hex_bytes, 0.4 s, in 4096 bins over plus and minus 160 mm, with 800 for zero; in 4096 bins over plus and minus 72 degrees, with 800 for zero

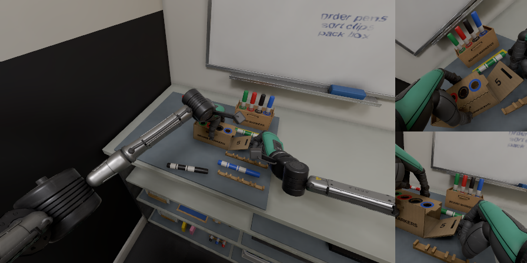R 190 457 406, -32 78 53, 37 -41 83, 0, tips 21 44 80, 17 47 124, 6 44 74, -10 40 66, -22 38 59. L 69 427 453, 6 99 9, -41 10 -91, 69, tips 14 -9 124, 24 -95 127, 6 -92 125, -10 -43 55, -22 -42 51. Base. Head -2 36. Camera 491, 0 69 72, 100 0 0

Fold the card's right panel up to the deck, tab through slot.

98385B7F582C88781CFFF8008008008008008008008008008008008008008008007FC7FB8188057FF7FD6F18108007FE800800800800800800800800800800800800800800800800800
